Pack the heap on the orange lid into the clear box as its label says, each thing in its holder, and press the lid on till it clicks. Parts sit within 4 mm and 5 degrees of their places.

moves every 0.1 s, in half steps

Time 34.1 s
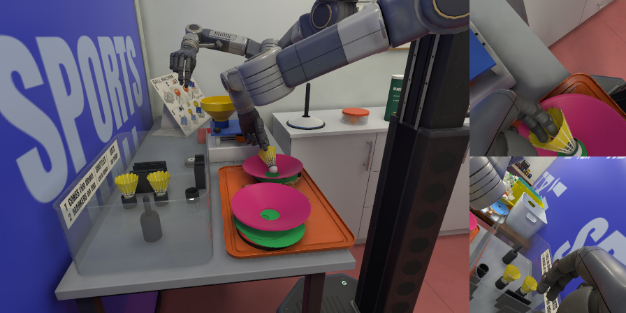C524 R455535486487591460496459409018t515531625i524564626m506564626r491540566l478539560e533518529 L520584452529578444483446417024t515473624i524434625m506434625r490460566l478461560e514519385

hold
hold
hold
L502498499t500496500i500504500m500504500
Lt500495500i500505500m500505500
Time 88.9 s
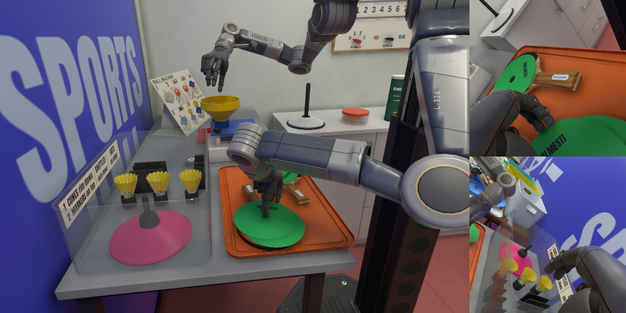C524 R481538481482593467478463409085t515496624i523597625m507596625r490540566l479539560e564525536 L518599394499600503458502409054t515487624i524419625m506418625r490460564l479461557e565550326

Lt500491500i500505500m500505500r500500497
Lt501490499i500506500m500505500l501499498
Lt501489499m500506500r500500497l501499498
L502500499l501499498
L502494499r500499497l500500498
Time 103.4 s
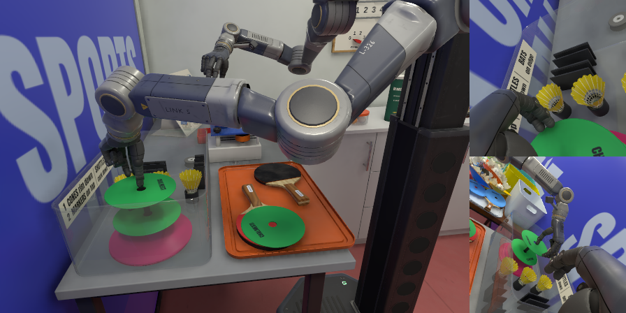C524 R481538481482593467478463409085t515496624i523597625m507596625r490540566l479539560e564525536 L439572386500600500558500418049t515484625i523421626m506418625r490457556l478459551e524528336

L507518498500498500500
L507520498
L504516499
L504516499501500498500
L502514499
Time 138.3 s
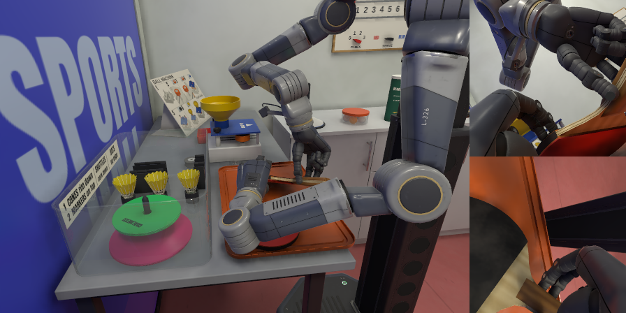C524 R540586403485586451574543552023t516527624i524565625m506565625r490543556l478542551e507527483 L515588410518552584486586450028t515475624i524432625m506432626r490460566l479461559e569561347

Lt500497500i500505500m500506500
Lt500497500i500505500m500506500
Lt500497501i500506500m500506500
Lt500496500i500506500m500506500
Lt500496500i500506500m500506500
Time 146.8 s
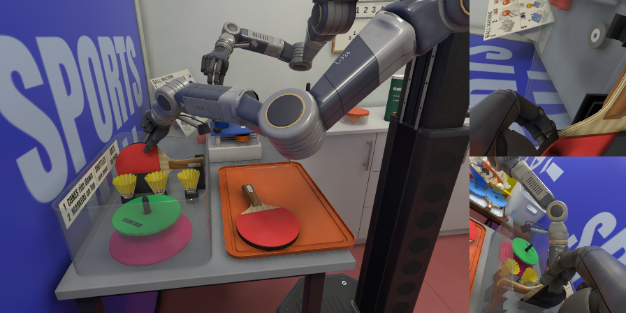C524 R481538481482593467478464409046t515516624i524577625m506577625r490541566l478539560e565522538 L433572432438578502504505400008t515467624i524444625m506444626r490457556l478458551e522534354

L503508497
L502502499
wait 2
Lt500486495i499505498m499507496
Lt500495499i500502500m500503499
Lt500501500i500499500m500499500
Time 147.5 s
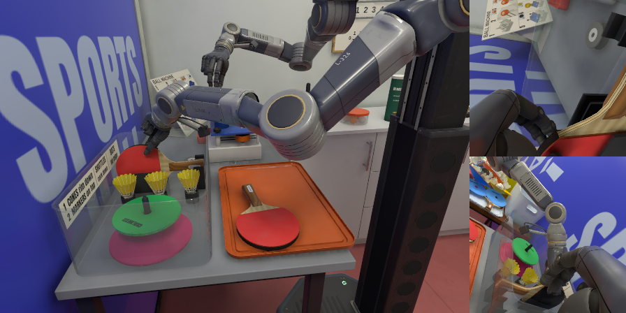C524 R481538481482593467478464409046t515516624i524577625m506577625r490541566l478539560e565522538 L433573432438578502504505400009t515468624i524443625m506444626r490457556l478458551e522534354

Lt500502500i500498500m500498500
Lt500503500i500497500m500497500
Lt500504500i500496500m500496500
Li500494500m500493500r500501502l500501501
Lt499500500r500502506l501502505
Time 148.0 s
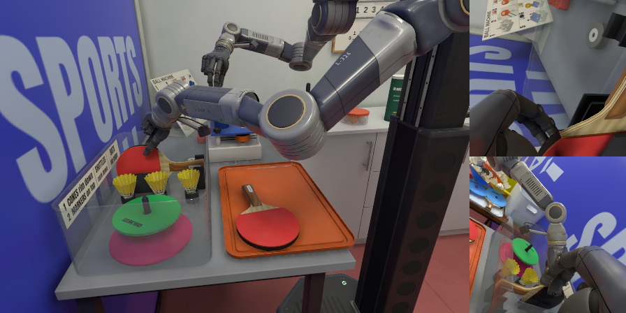C524 R482538481482593467478464409046t515516624i524577625m506577625r490541566l478539560e565522538 L433573432438578502504505400019t515473624i524438625m506438626r490457556l478458551e522534354

Lt500499500r500501504l500502504
Lr500501503l501502506
L505496497t500499500r500502504
L516480496l501500504e498494487
L528460498l500500502
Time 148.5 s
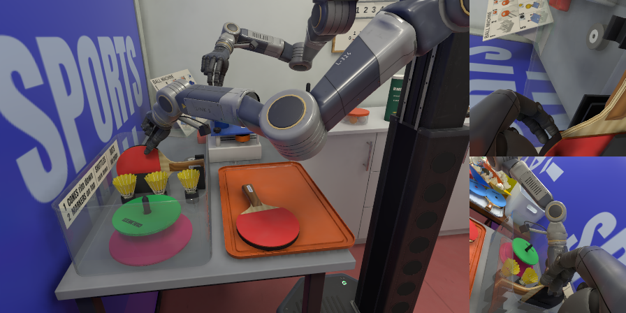C524 R481538481482593467478464409046t515516624i524577625m506577625r490541566l478539560e565522538 L435571432438578502504505400021t515471624i524436626m506435626r490461564l479461559e522534352

L528440496r500500502
L526426497501498496500r500499501
L535430495508486479500r500499501
L546446492517476463500
L553466490520470458500
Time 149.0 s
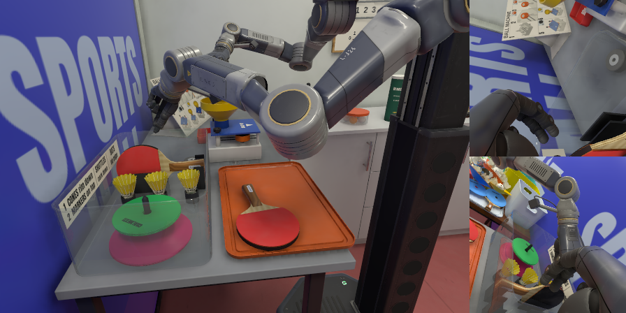C524 R482538481482593467478464409046t515516624i524577625m506577625r490541566l478539560e565522538 L444555431450586502515510402021t515471624i524436626m506435626r490460566l478461560e521531348

L557482489518466457500
L557492489518464459500
L555494489517462461500e510512493
L555496489515460461500
L555498489513460462500
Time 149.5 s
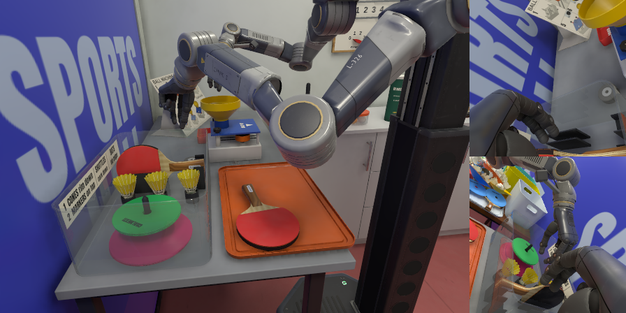C524 R482538481482593467478464409046t515516624i524577625m506577625r490541566l478539560e565522538 L461552429484599506552514416021t515471624i524436626m506435626r490460566l478461560e525535346

L558502487510456465500
L560506486506454466500
L563512483502452470500
L566518481499448475500
L567526478495446482500
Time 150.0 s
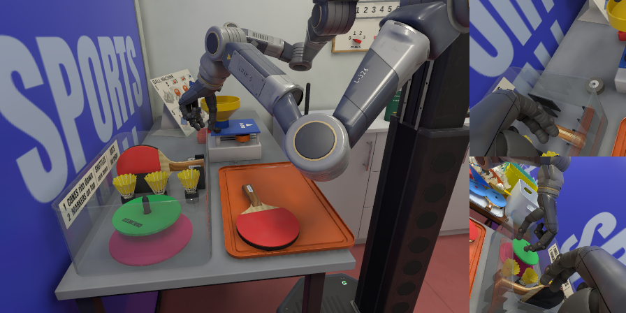C524 R482538481482593467478464409046t515516624i524577625m506577625r490541566l478539560e565522538 L478555425510599511586497449021t515471624i524436626m506435626r490460566l478461560e531543347

L570534474489446487500
L570544468488446492500e541534508
L571556464485446500500e555540505
L570566460486448506500e577548506
L568572457487452511500e600550506
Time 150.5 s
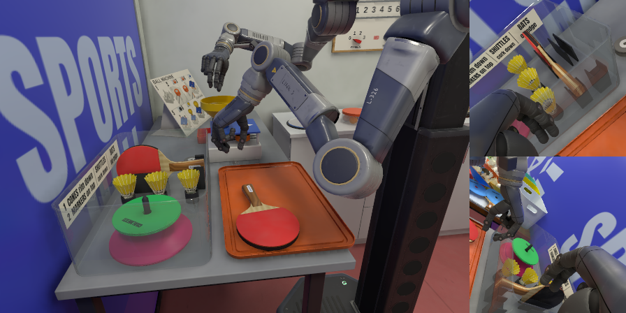C524 R481538481482593467478464409046t515516624i524577625m506577625r490541566l478539560e565522538 L497569416509599506600491499021t515471624i524436626m506435626r490460566l478461560e547554349

L559568463490462512500e604542507
L545560473493474510500e600532508
L535560479494482507500e591522509
L522564488497490503500e557508491
L512560493e515496471
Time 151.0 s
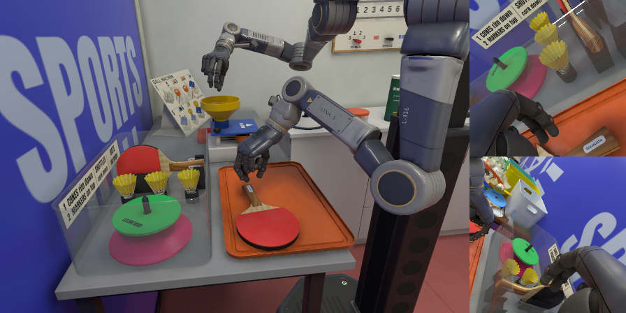C524 R482538481482593467478464409046t515516624i524577625m506577625r490541566l478539560e564522538 L508587409500600502597500524021t515471624i524436626m506435626r490460566l478461560e572562350

L508538494e496494476
Le498498491
hold
hold
hold
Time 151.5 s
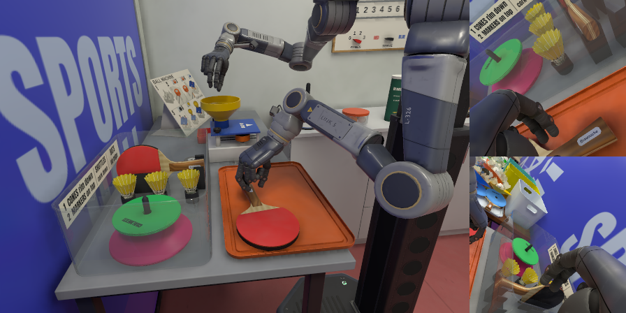C524 R482538481482593467478464409046t515516624i524577625m506577625r490541566l478539560e564522538 L508592409500600502597500524021t515471624i524436626m506435626r490460566l478461560e571561347

Rt500501500i500499500 L502502499t500501500i500499500
Rt500505500i500495500m500495500 L501518498t500509500i500491500m500491499
Rt500505500 L499534498501500502500i500490500
Rt500505500i500496500m500496500 L499536498t500507500i500493500
Rt500507499i500497500m500498500r500500499l500500499 L501532498
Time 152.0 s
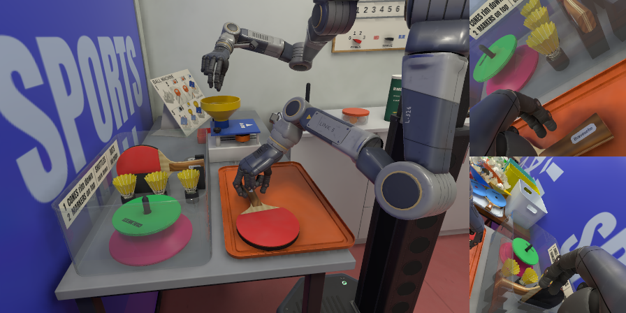C524 R481538480482593467478464409036t515521624i524572625m506572625r490541566l478539560e564522538 L508598409499600502597501524038t515479624i524426626m506426625r490460566l478461560e570560344

Rt500501500i500499500 L502530499
Rl501500500 L502526499
L502516499
Rr500500501
hold
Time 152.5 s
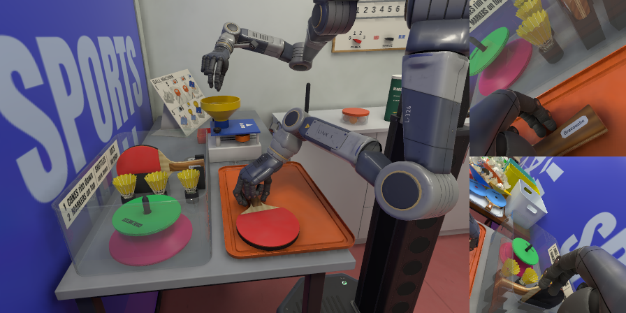C524 R482538481482593467478464409034t515522624i524571625m506571625r490541566l479539560e564522538 L508603409499600502597501524040t515480624i524426626m506426625r490460566l478461560e570559343

hold
Lt500494500i500506500m500504500
hold
Lt500495500i500506500m500504500
Lt500496500i500506500m500504500
Lt500496500i500506500m500504500
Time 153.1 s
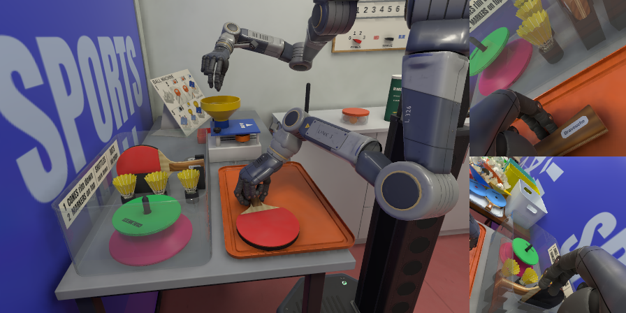C524 R482538481482593467478464409034t515522624i524571625m506571625r490541566l479539560e564522538 L508603409499600502597501524028t515475624i524433626m506431625r490460566l478461560e570559343

Lt500501500i500501500m500504501
Lm500504500
Lm500505500
Lt501493499i499505499m500502499
Lt502481495i499510497m500506497r500500498l501499498
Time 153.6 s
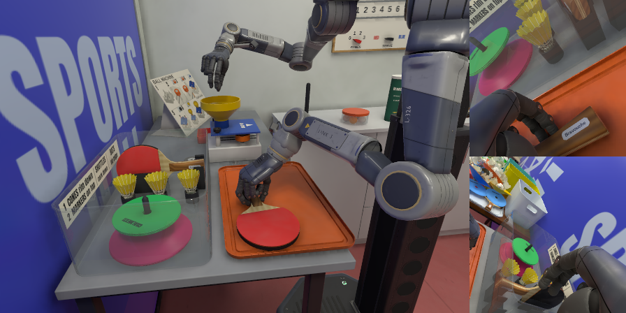C524 R482538481482593467478464409034t515522624i524571625m506571625r490541566l479539560e564522538 L508603409499600502597501524025t515475625i524435626m506435625r490460566l478461560e570559343

Lt503472491i498514496m500511495r500500497
Lt503470490i498515495m500513495r500500497l501500497
R513510477503490503500 Lr500500497l500500498
R531530436509474505500 Li498515495r500500497l500500498
R544542411512462508500e472512490 L500488494507500490500r500500497l500500498
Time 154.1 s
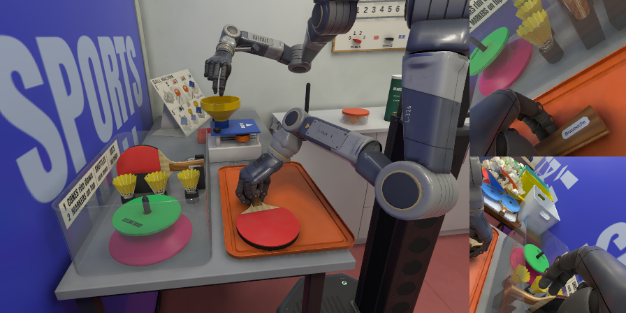C524 R486542472484594469491468406034t515522624i524571625m506571625r490541566l479539560e563524537 L508603409500600503597499524023t515473624i525435626m507436625r490460561l479460556e570559343

R547544403515452513500e461506491 L498468485518502472500r500500497l501499498
R547542407515448515500e451506488 L498456479526502462500
R545540415514448516500e448506485 L498456477528504462500i497515495r500499498l500499498
R543536423511448520500e449504483 L498462477524504467500
R541532429510448524500 L499468475519504470500
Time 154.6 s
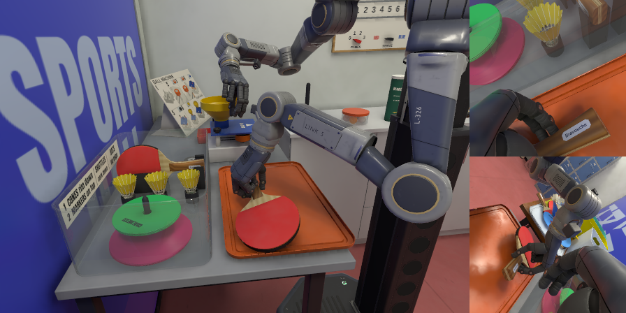C524 R498554449482595473542483411034t515522624i524571625m506571625r490541566l479539560e550525533 L508592404532592524592464517023t514474624i524436625m507436625r490459558l479459553e571560344

R540530432509450526500 L503474476518506474500m498513494r499499499l500499498
R540528434511452528500 L505478474515506477500
R539526438510452532500 L506484479511502482500
R540524441510454532500e448492477 Lt506471489r500499499
R539524443511456534500e445488474 L502498499501500498500
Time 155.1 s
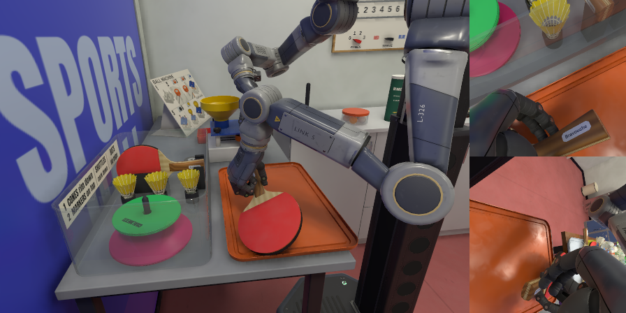C524 R508562431468590471579509439034t515522624i524571625m506571625r490541566l479539560e536525527 L509588400546583532586449509023t513473624i524436625m506435625r490458556l478458551e568559342

R539524445510456536500e443490467
R539524445510458536500 L502500499
R540522447512460537500
R540522447514460539500
R541524445516460540500
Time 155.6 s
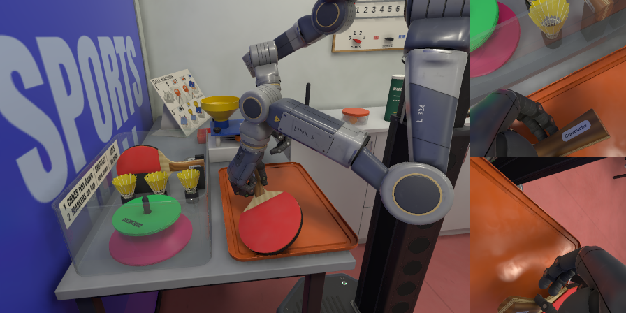C524 R517568416449579465586545477034t515522624i524571625m506571625r490541566l479539560e519523514 L509588400546583531586449509023t513473624i524436625m506435625r490458556l478458551e567559341

R541524443516462540500 Lt507471490r500499499
R544522442516462540500
R547524438518462540500
R548526435519464541500
R554528426520466539500
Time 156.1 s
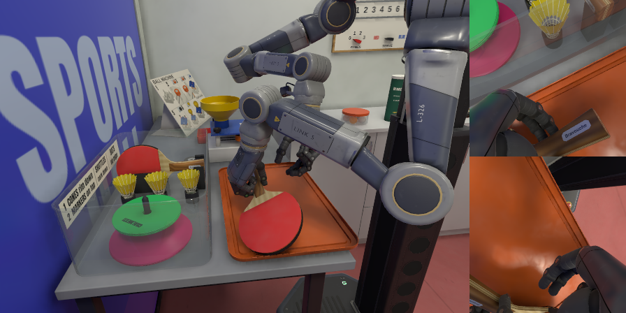C524 R529575398436563456563576516034t515522624i524571625m506571625r490541566l479539560e503521479 L509588400546583531586449509023t514473624i524436625m506435625r490457556l478458551e567559341

R560530420521466537500
R552524436515474527500
R528510468507486512500
hold
hold
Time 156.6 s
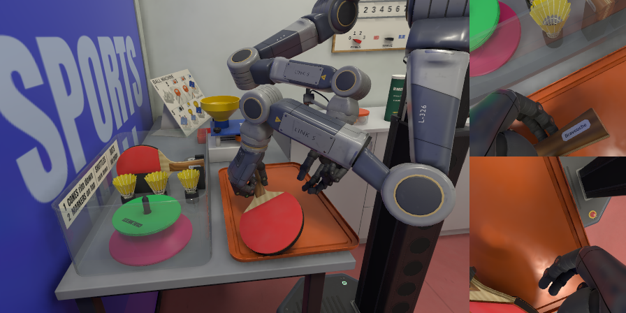C524 R537579387433556451546583532034t515522624i524571625m506571625r490541566l479539560e506522451 L509588400546583532586449509023t514473624i524436625m506436625r490457556l478458551e567559341

hold
hold
R503500503 L503498503
hold
L501500502
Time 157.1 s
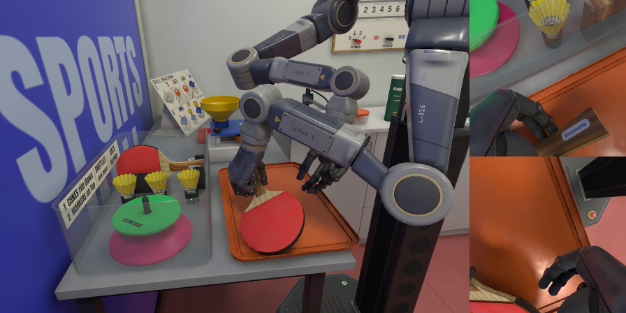C524 R537579387433556451546583532034t515522624i524571625m506571625r490541566l479539560e506522452 L509588400546583532586449509023t514473624i524436625m506436625r490457556l478458551e567559341

L501500502
hold
hold
R491514487504510507500
R481526474509518513500
R476526474508514509500 Lt507471489m500512495
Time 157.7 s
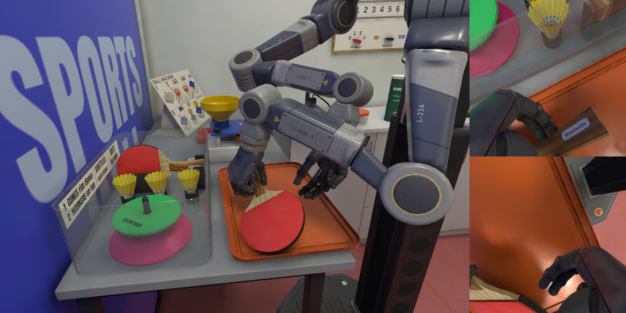C524 R534582385427554458544584531034t515522624i524571625m506571625r490541566l479539560e508523447 L509588400546583532585449509023t515474624i524436625m506436625r490457556l478458551e567559342

R476522483503506503500
R477518487
R478516490
R487510496
hold
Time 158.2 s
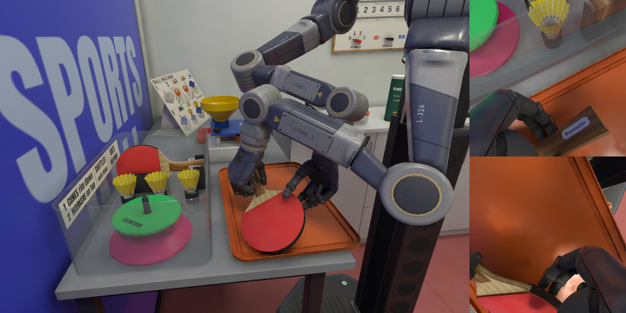C524 R528587381426554461544584531034t515522624i524571625m506571625r490541566l479539560e509524446 L509588400546583532585449509023t516473624i524436625m507436625r490457556l478458551e567559342

hold
hold
Rt500504500i500496500m500496500
Rt500505500i500495500
Rt500505500i500495500m500495500
Rt500505500i500495500m500495500 Lt504471490i497516495
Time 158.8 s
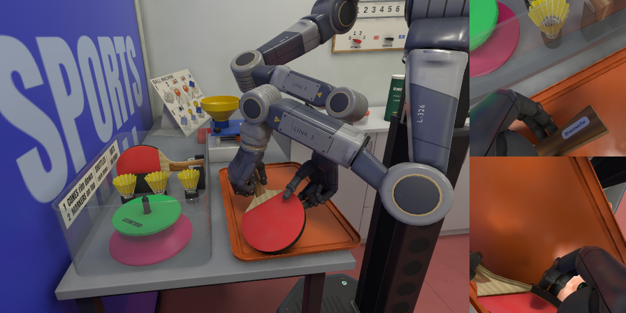C524 R528587381426554461544584531025t515527624i524566625m506567625r490541566l479539560e509524447 L509588400546583532585449509023t516473624i524435626m507436625r490457556l478458551e567559342

Rt500504500i500495500m500495500
Rt500504500i500495500m500495500
Rt500504500i500495500m500495500
Rt500504500i500495500m500495500
Rt500505500i500494500m500495500
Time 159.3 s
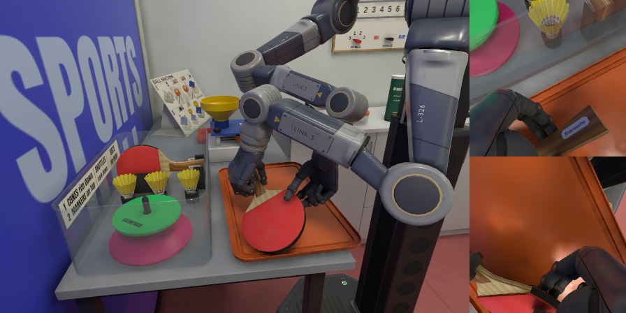C524 R528587381426554461544584531012t515533625i524559626m506559625r490541566l479539560e509524447 L509588400546583532585449509023t515473624i523435626m507436625r490457556l478458551e567559342

Rt500501500i500498500m500499500
Rt500508497i499496498m500497498r500500498l500500499
Rt501516494i498493496m500494496r500500497l500500497
Rt502519493i498491496m500492496
R502498501r500500497l501500497
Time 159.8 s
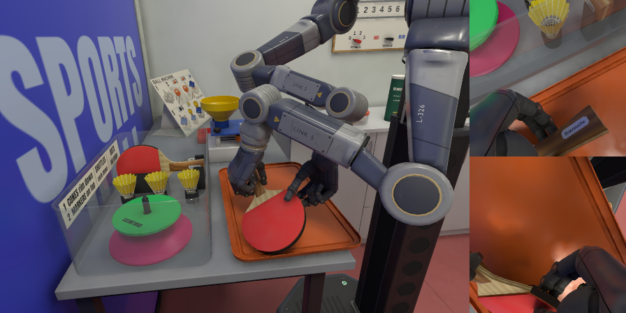C524 R528587381426554461544584531009t515535624i524558625m507558625r490540564l479539557e509524447 L509588400546583532585449509023t515473624i523435626m507436625r490457556l478458551e567559341

Ri498490497r500500497
Rl500500498
Rr500500497l500500498
Lt503478493i499512496m499509497
Rr499500497l500501498 Lt501492498i500504499m500503499
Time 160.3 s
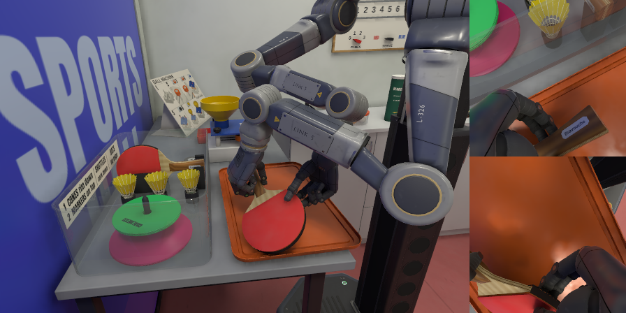C524 R528587381426554461544584531008t516535624i523558626m507558625r491540560l479540554e509524446 L509588400546583532585449509023t515473624i524435626m506435625r490457556l478458551e567559341

Lt500501500i500499500m500499500
Lt500502500i499498500m500498500
Rr500501498l500501498 Lt500503500i499497500m500497500
Lt500503500i500496500m500496500
Lt500509500i500490500m500490500r500502504l500502504
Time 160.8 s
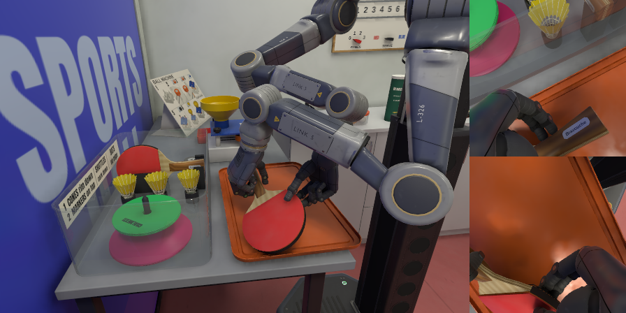C524 R528587381426554461544584531008t516535624i523558626m507558625r490541557l478541551e509524446 L509588400546583532585449509031t515477624i523431626m506431625r490457556l478458551e567559341

Rt501517494r500502499 Ll500501503
Lt500505500r500502507l501502506
Lt500501500l500500503
Lr500500504l500500503
Lr500500502l500500502
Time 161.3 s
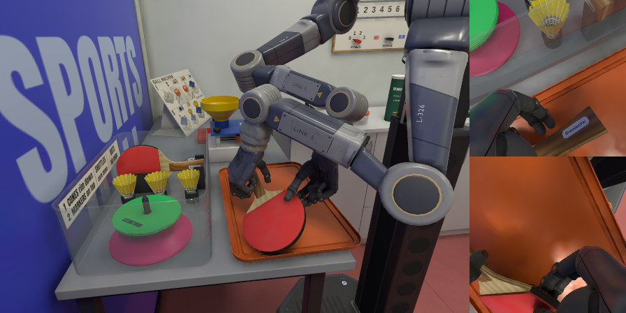C524 R528587381426554461544584531008t516535624i523558626m507558625r490543556l478541551e509524446 L509588400546583532585449509046t515484624i523422626m506423625r490460563l478460557e567559341

Lr500500502
Lr500500502
L500494500499502502500l501500501
L485466485501508504500
R501494502 L471438469503516511500
R498466506495500490500 L472428452507530521500l500501501
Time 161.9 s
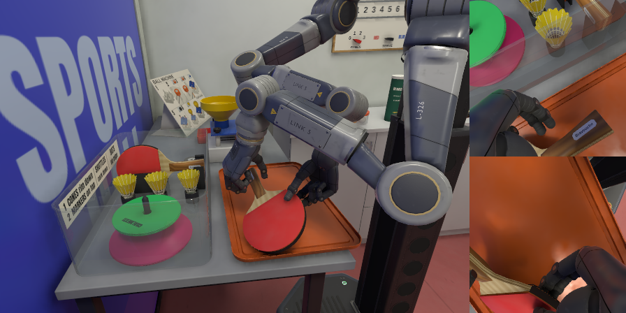C524 R528586381426554461544584531008t516535624i523558626m507558625r490543556l478541551e509524447 L505581397544585529588453503046t515484624i523422626m506423625r490460566l479460559e563556338

R493436510486502477500 L482432441509542527500
R483426522481502463500 L491440437510546532500e527486458
R473428536478502454500 L497448437511548534500
R467432543477504450500 L499452437510546536500
R465438544482506447500 L499454437510544538500
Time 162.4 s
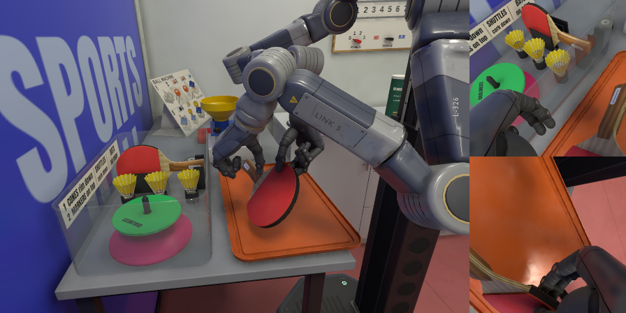C524 R523569387448570451573566517008t516535624i523558626m507558624r490543556l478541551e503521474 L502565378527594522591483461046t515484624i523422626m506423625r490460566l479461560e571553328

R463442543486508446500e516504596 L499454437510544538500
R461442541488512447500e520506574 L498454433507544540500
R461440543495518446500e518504553 L498452429506542543500
R462438545500524448500e512498539 L497450424504540543500
R462436547505532454500e506490531 L495446417502538542500
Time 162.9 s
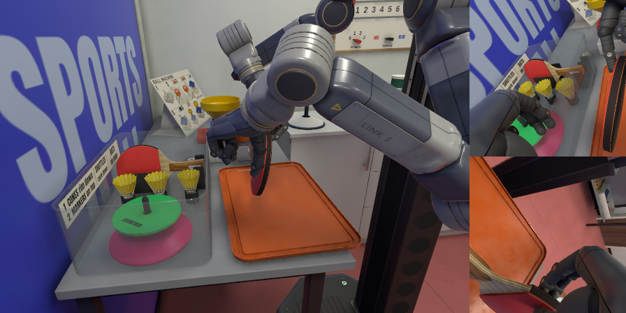C524 R513553399481584450598522499008t516535624i523558626m507558625r490543556l478541551e507522494 L499552359498597523567519429046t515484624i523422626m506423625r490460566l479461560e579550323

R459434549510538459500e502484530 L492442410503536540500
R459432549511544468500e501478532 L487440407502532536500
R461434549513548475500e504472537 L482444412502526530500
R458436551513552483500e507468541 L488466447499516516500
R457440550512554489500e508466544 L498488485
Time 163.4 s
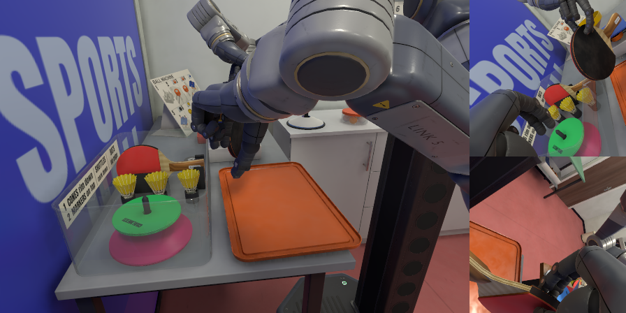C524 R501535413488593465591496458008t516535624i523558626m507558625r490543556l478541551e509516504 L495538336476593529538536415046t515484624i523422626m506423625r490460566l479461560e576541312

R454442553510556493500e512464545
R449444556509556496500e515462544
R438448555508556500500e516462544
R426456556505556504500e516464538
R416468555503552505500e516472532
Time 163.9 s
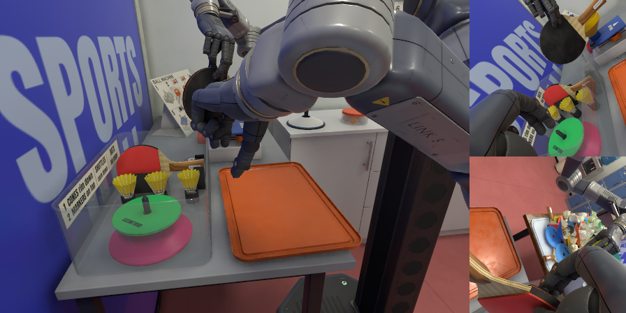C524 R483521429477596482555498417008t515535624i523558626m507558625r490543556l478541551e513506516 L495538336476593528538536415046t515484624i523422626m506423625r490460566l479461560e576541312

R408484553502548507500e512480522
R403504547500540506500e507494510
R404522539498534506500e502504501
R403538533498528506500e495510490
R405546527500522506500e488512482
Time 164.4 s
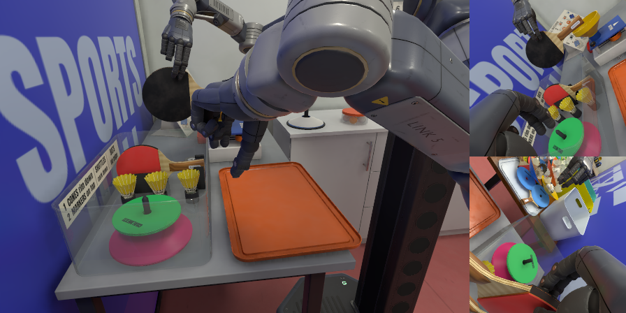C524 R456523441468594493521500402008t515535624i523558626m507558625r490543556l478541551e514504518 L495538336476593528538535415046t515484624i523422626m506423625r490460566l479461560e576540312

R408550524500518506500e486514477
R415556521499514504500e482518470
R435564515499508504500e487522473
R455570510501504504500e492526477
R480572505501502502500e501532484
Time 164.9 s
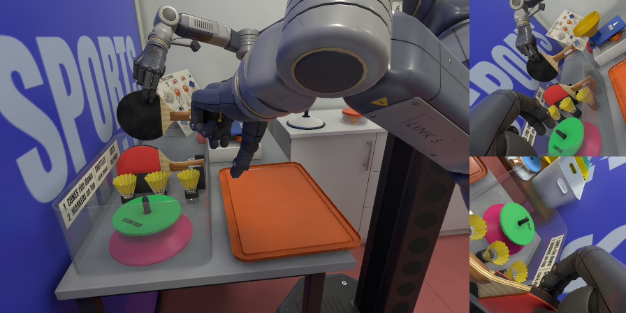C524 R434540447465593497509500400008t515535624i523558626m507558625r490543556l478541551e511509512 L495538336476593528538535415046t515484624i523422626m506423625r490460566l479461560e576541312

R496566501e507530491
R502540501
hold
hold
hold
